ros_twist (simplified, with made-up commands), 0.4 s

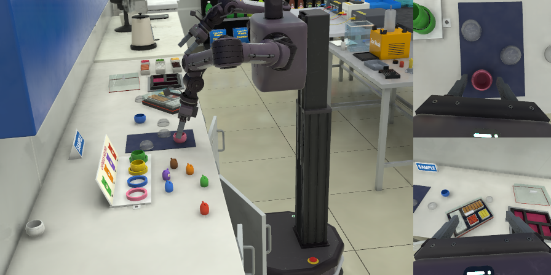R 404 -371 1109, 75 8 -66, 21 -97 11, 110. L 455 159 906, 32 -3 -95, -10 -99 0, 67. Base. Camera 450 2042 1664, -5 -92 -39, -100 8 -6

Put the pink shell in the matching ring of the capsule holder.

right_twist: {linear: {x: 0.000, y: 0.000, z: 0.000}, angular: {x: 0.00, y: 0.00, z: 0.00}}
right_gripper: {position: 0.110}
left_twist: {linear: {x: 0.000, y: 0.001, z: -0.028}, angular: {x: 0.00, y: 0.00, z: 0.00}}
left_gripper: {position: 0.067}
cmd_vel: {linear: {x: 0.000, y: 0.000}, angular: {z: 0.000}}
